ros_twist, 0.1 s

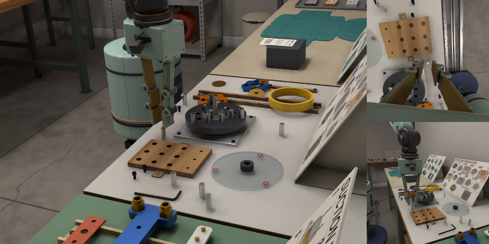R 391 -607 888, 0 0 -100, -97 26 0, 27. Base. Camera 934 -1604 1413, -39 81 -43, 91 41 -6

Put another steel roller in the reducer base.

twist: {linear: {x: 0.000, y: 0.001, z: -0.058}, angular: {x: 0.00, y: 0.00, z: 0.00}}
gripper: {position: 0.027}
cmd_vel: {linear: {x: 0.000, y: 0.000}, angular: {z: 0.00}}
